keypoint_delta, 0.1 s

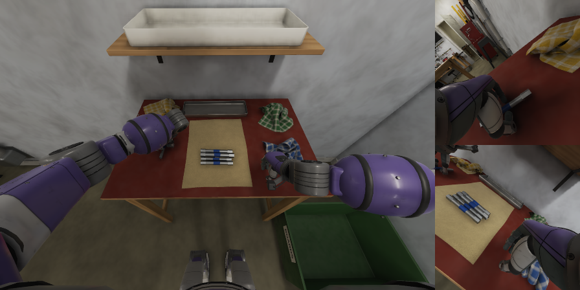R 185 505 236, -1 100 0, -10 0 99, 24, tips 15 27 125, 21 66 125, 4 66 125, -13 66 121. L -252 572 396, 0 100 0, 100 0 -4, 11, tips 18 -28 106, 17 -66 108, 6 -44 74, -10 -40 66. Base. Head 0 54. Camera 568, 0 81 58, 100 0 0

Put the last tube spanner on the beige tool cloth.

R500500500501500496500500504t499500500i500500500m500500500r500500500 L500500500495501500504501500t500495500i501505500m500500500r500500500 B500500500 E500500
